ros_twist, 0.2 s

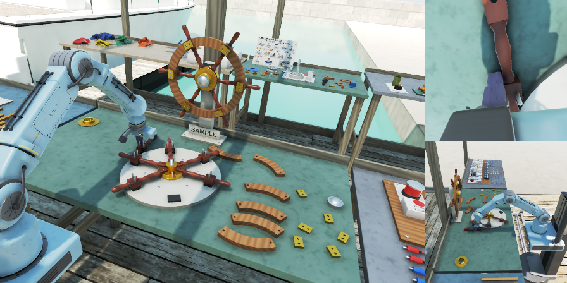R 695 22 19, 21 2 -98, 7 -100 0, 0. Base. Camera -250 -608 651, 84 26 -48, 34 -94 8

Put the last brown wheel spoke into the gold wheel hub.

twist: {linear: {x: 0.004, y: 0.001, z: 0.005}, angular: {x: 0.00, y: 0.00, z: 0.00}}
gripper: {position: 0.000}
cmd_vel: {linear: {x: 0.000, y: 0.000}, angular: {z: 0.00}}
